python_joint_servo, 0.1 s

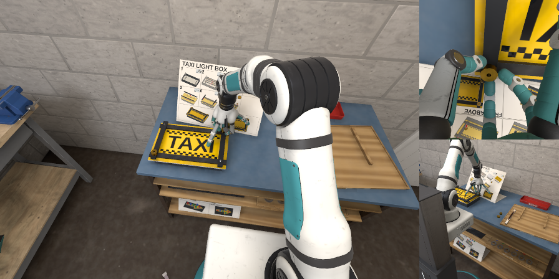R joints -21 39 92 0 49 -20, 606 214 87, 1 0 -100, 75 66 0, 28, tips 0 -20 146, 107 -34 134, 14 16 146, -14 21 147, -106 -35 134. Torso joints 718. Base. Head 8 53. Camera 16 199 796, 59 8 -80, 14 -99 0
arm.servo_j([-0.373, 0.678, 1.609, -0.003, 0.848, -0.351])
arm.gripper.move(0.028)
arm.move_thumb(0.000, -0.020, 0.146)
arm.move_index(0.107, -0.034, 0.134)
arm.move_middle(0.014, 0.016, 0.146)
arm.move_ring(-0.014, 0.021, 0.147)
arm.move_little(-0.106, -0.035, 0.134)
torso.move(0.718)
base.move(0.000, 0.000, 0.000)
head.move(0.140, 0.926)

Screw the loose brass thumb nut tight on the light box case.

arm.servo_j([-0.372, 0.684, 1.599, -0.004, 0.853, -0.325])
arm.gripper.move(0.026)
arm.move_thumb(0.000, -0.016, 0.146)
arm.move_index(0.113, -0.036, 0.129)
arm.move_middle(0.013, 0.018, 0.147)
arm.move_ring(-0.015, 0.020, 0.147)
arm.move_little(-0.112, -0.036, 0.129)
head.move(0.138, 0.926)
